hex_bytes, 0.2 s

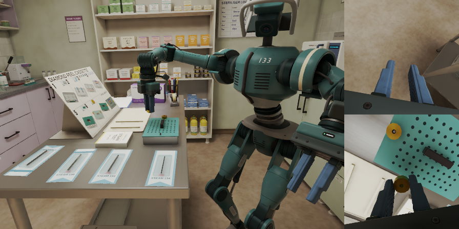R -108 264 868, -1 100 0, 64 1 -77, 25. L 230 258 309, -56 77 -32, -48 1 88, 24. Base. Camera 367, -1 32 95, 100 3 0

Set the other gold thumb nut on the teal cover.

723A357B780680567AFEF800800800800800800C85800800800
